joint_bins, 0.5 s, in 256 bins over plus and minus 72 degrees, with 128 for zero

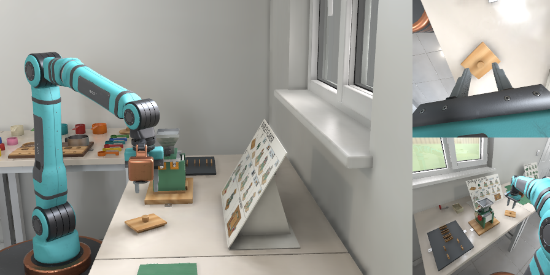R joints 30 0 105 1 75 42, 578 -290 102, 1 1 -100, 95 32 1, 44. Camera 1094 -1551 586, -25 94 -24, 97 25 -2

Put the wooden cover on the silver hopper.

129 130 131 128 123 126 103
